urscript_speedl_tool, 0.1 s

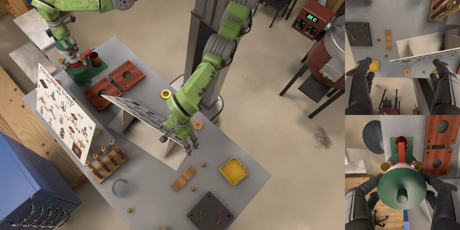R -482 950 809, 0 100 0, 70 0 -72, 76, tips 19 -47 147, 18 45 146, -18 45 146, -18 -48 147. L 46 875 325, 0 100 0, -70 0 72, 126, tips 18 74 147, 18 -74 147, -18 -74 147, -18 74 147. Base. Camera 1188, 2 90 43, 100 -3 0

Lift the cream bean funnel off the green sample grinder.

speedl(in_tool([-0.004, 0.002, -0.119, 0.00, 0.00, 0.00]), a=5) # right
rq_move(132) # right
set_thumb([0.000, 0.000, 0.000]) # right
set_index([0.000, 0.000, 0.000]) # right
set_middle([0.000, 0.000, 0.000]) # right
set_ring([0.000, 0.000, 0.000]) # right
speedl(in_tool([0.000, 0.000, 0.000, 0.00, 0.00, 0.00]), a=5) # left
rq_move(0) # left
set_thumb([0.000, 0.000, 0.000]) # left
set_index([0.000, 0.000, 0.000]) # left
set_middle([0.000, 0.000, 0.000]) # left
set_ring([0.000, 0.000, 0.000]) # left
set_base([0.000, 0.000, 0.00])
